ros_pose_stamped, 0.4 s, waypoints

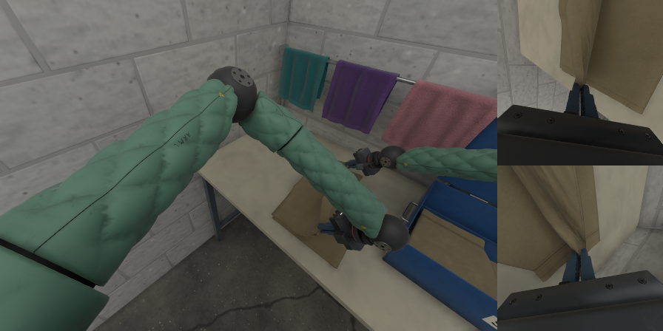R 854 -468 73, 59 33 -73, 54 52 67, 5. L 511 -254 107, 48 46 -74, -53 -52 -67, 5. Base. Head 0 43. Camera 146 -11 741, 73 1 -69, 0 -100 -1
right_pose: {position: {x: 0.8540, y: -0.4683, z: 0.0731}, orientation: {x: 0.393, y: 0.844, z: 0.296, w: 0.212}}
right_gripper: {position: 0.0053}
left_pose: {position: {x: 0.5110, y: -0.2538, z: 0.1070}, orientation: {x: -0.859, y: 0.365, z: -0.142, w: 0.329}}
left_gripper: {position: 0.0053}
base: {forward: 0.0000, left: 0.0000, turn_left: 0.000}
head: {pan: 0.001, tilt: 0.749}

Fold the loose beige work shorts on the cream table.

right_pose: {position: {x: 0.8483, y: -0.4740, z: 0.0543}, orientation: {x: 0.393, y: 0.844, z: 0.297, w: 0.214}}
right_gripper: {position: 0.0041}
left_pose: {position: {x: 0.4999, y: -0.2640, z: 0.0742}, orientation: {x: -0.859, y: 0.366, z: -0.142, w: 0.330}}
left_gripper: {position: 0.0067}
base: {forward: -0.0001, left: 0.0000, turn_left: 0.000}
